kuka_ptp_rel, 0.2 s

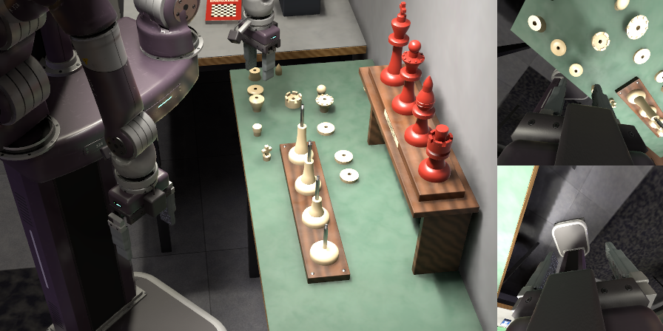R joints -8 15 22 130 0 13 8, 315 -151 202, 0 0 -100, 0 -100 0, 94. L joints 85 17 45 115 6 4 -10, 85 442 129, 1 -1 -100, 99 -16 1, 50. Torso joints 800. Base. Camera 1049 -726 1163, -49 57 -66, 77 64 -2

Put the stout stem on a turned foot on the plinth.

R: PTP_REL {A1 -0.04, A2 0.11, A3 0.06, A4 -0.07, A5 -0.04, A6 -0.10, A7 0.09}
L: PTP_REL {A1 7.45, A2 5.23, A3 -1.28, A4 -8.75, A5 -2.97, A6 4.62, A7 -3.09}
